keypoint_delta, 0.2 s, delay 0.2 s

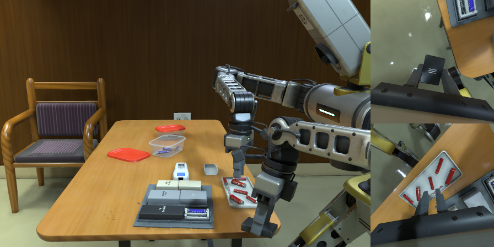R 158 368 921, 0 100 0, -49 0 -87, 17. L 162 374 641, -20 98 2, 51 9 86, 45. Base. Camera 438, 0 23 97, 100 0 0

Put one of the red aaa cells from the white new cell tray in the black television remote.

R507543497 L500500500495499491505501508 B500500500
